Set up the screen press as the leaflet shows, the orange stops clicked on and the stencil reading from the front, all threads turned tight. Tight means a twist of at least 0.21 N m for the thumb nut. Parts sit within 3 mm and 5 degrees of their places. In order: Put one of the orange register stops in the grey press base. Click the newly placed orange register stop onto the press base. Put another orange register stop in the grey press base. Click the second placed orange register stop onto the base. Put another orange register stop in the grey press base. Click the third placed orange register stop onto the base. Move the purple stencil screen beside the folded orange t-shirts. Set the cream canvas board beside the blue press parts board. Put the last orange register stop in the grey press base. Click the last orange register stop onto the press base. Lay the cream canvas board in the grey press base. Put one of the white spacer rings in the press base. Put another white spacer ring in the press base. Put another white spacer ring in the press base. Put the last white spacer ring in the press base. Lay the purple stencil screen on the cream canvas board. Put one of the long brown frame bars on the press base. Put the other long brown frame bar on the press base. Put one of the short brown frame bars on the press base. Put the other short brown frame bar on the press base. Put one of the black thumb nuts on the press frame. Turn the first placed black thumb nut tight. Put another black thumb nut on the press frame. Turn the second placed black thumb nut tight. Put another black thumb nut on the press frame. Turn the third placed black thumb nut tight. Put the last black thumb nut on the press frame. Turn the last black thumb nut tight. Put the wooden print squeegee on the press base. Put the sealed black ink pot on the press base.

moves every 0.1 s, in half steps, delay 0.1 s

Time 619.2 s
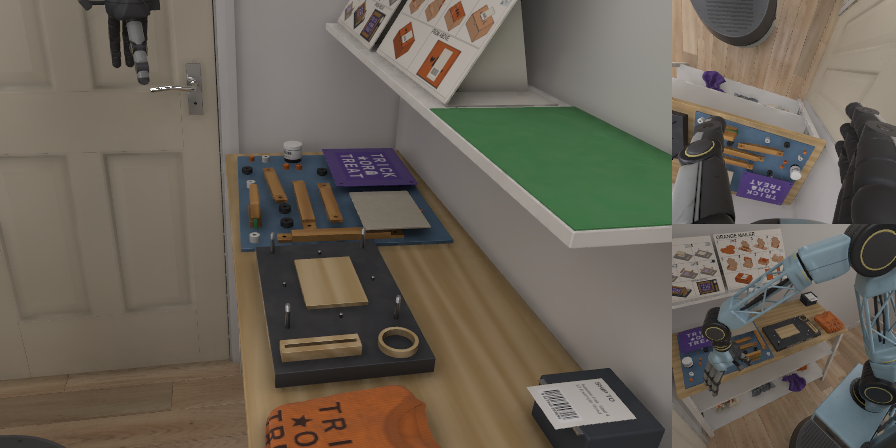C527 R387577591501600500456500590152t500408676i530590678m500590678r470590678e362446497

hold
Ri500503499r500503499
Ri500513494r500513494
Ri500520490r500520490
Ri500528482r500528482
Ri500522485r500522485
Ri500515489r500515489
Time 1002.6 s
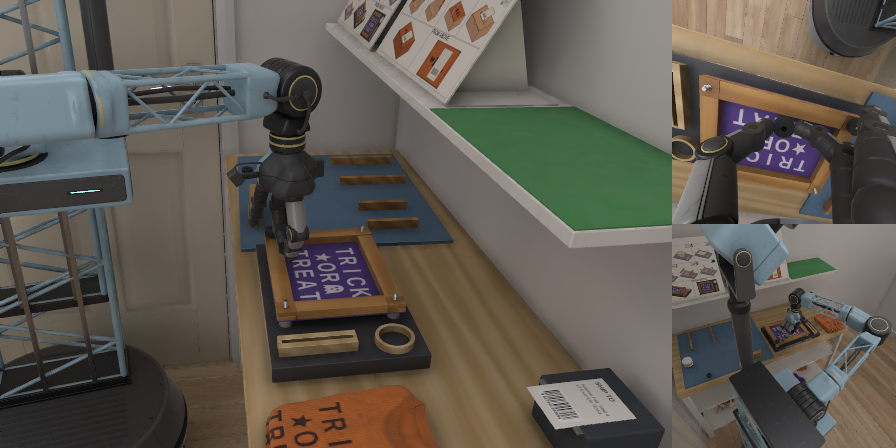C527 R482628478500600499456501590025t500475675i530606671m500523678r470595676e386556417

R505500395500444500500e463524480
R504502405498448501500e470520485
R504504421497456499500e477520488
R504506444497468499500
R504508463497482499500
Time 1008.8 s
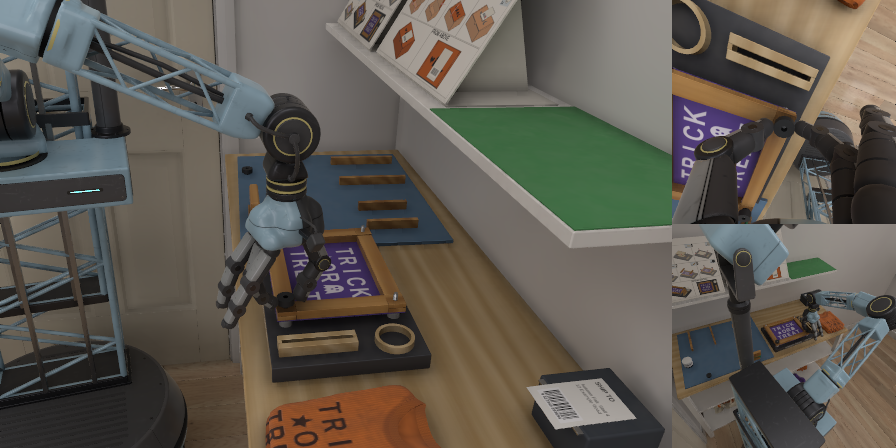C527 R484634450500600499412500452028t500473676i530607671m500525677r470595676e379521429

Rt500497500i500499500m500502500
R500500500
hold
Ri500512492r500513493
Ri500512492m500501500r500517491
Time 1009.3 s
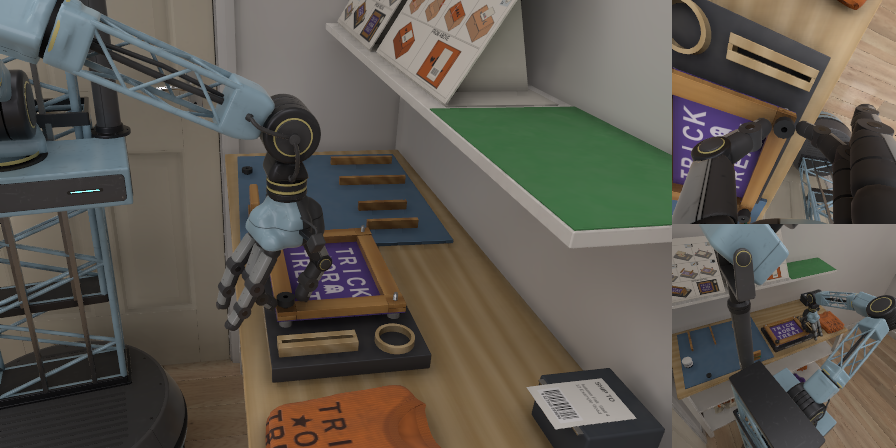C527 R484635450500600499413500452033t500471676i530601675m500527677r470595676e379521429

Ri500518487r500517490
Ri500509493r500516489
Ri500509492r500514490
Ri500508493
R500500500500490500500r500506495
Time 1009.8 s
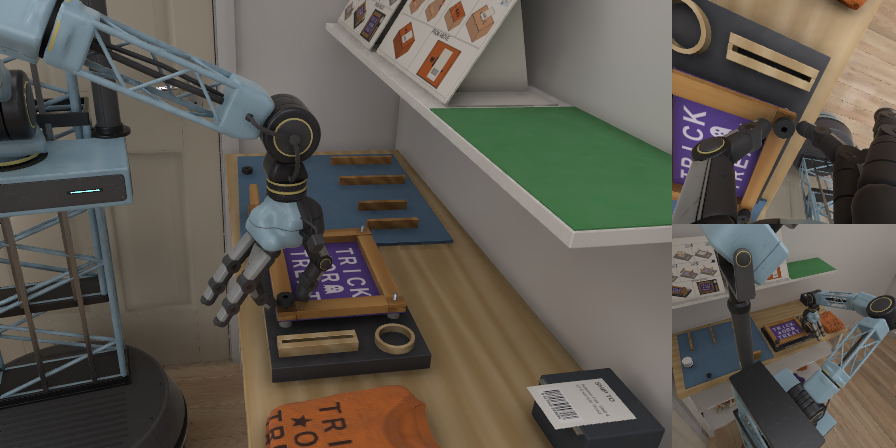C527 R484635450500600499413500452033t500470676i530619662m500527678r470621660e379521429

R500498500500456500500e495518487
R500496500500426500500e491530477
R500498500500414500500e490534476
R500500500500414500500e491534477
R500500500499414498500e492534479
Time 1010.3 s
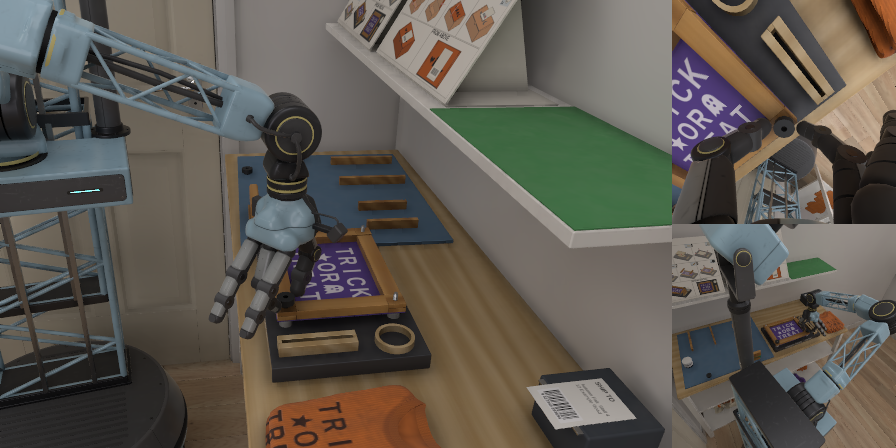C527 R484634450500600499450499413034t500470676i530624657m500527678r470624657e378527426

R500500500500414500500e492534479
R500500500500416500500e496534481
R500500500500416500500e494534482
R497500499500416500500
R500500500500414500500e498532485
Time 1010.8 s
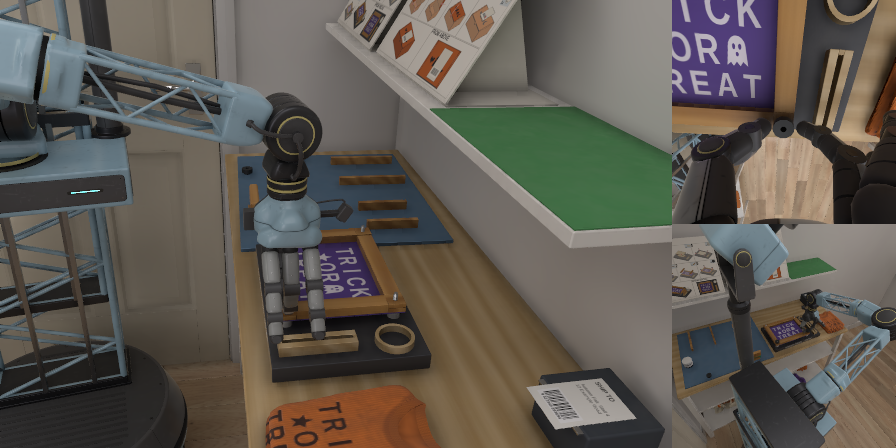C527 R484634450500600499528499404034t500470676i530624657m500527678r470624657e376536420

R501500502500414500500
R500500500500416500500e499532487
R498500501500416500500
R500500500500414500500e500532488
R500500500498414501500
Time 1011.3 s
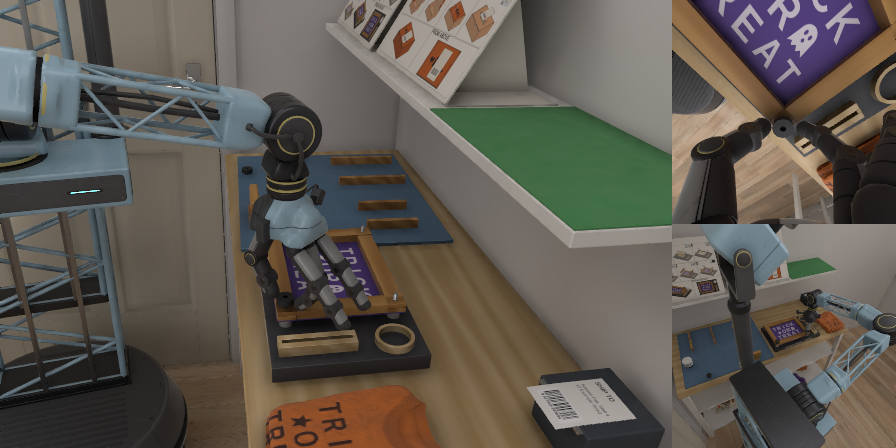C527 R484634450501600499588499453034t500470676i530624657m500527678r470624657e375544417

R500500500500416500500e501528490
R500500500500416500500e498530489
R500502500500416500500e499528491
R498500501500418500500e500524493
R500500500498418501500e501520495
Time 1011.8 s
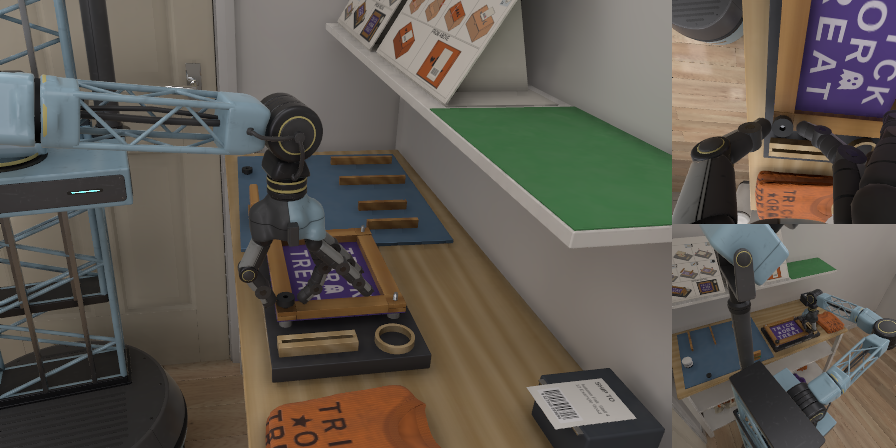C527 R484634450500600499595500531034t500470676i530624657m500527678r470624657e375552414

R500500500500418500500e501522495
R499500503500418500500e501524495
R500500500500418500500
R500498500498418501500e502518496
R500500500498420501500
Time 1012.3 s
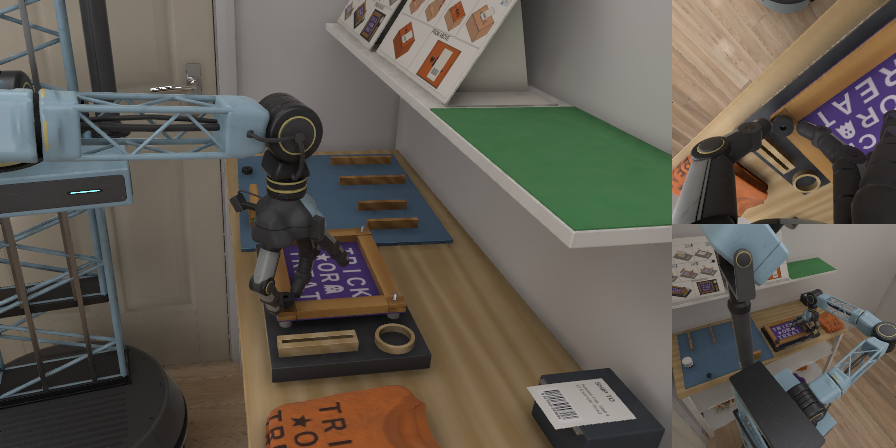C527 R484634450500600499546501589034t500470676i530624657m500527678r470624657e375557412

R500502500500420500500e500520496
R500500500500418500500e500520496
R498498501500418500500e500520496
R498498501500418500500e500520496
R500500500500418500500
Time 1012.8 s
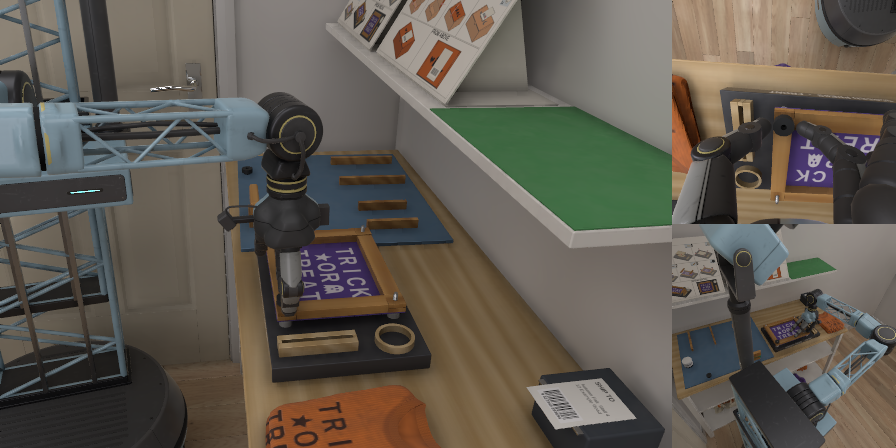C527 R484634450500600499472501596034t500470676i530624657m500527678r470624657e375563411

R500502500500418500500e501516497
R500500500498418501500e501518497
R499500498500420500500
R500500500500420500500e502512499
R498500501500418500500m500501500e501518497
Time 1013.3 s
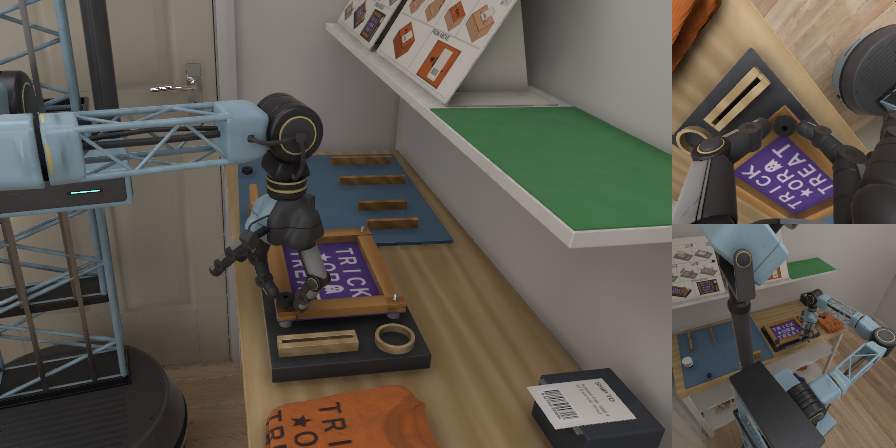C527 R484634450500600499413501550034t500470676i530624657m500527678r470624657e375567410

R500502500500418500500t500504500m500497500
R500502500500418500500t500505500m500496500e502512499
R500502500499424498500e502514499
R500502500499452498500t500504500m500496500
Rt500502499i500499501r500499501
